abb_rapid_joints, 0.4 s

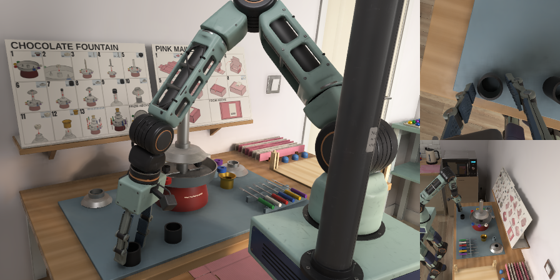R joints -12 43 51 126 -76 35 78, 293 349 889, 15 13 -98, 65 -76 0, 60. Torso joints 403. Base. Camera -390 497 1358, 86 -42 -29, -42 -90 5
MoveAbsJ [-12.0,43.3,50.6,125.9,-75.6,35.1,78.3], vmax, fine, tool0;
g_MoveTo 60.2;
Set_torso [402.8];
Set_base [0.0,0.0,0.0];

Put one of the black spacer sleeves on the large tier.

MoveAbsJ [-12.1,43.2,50.4,126.0,-75.9,34.8,79.0], vmax, fine, tool0;
g_MoveTo 9.0;
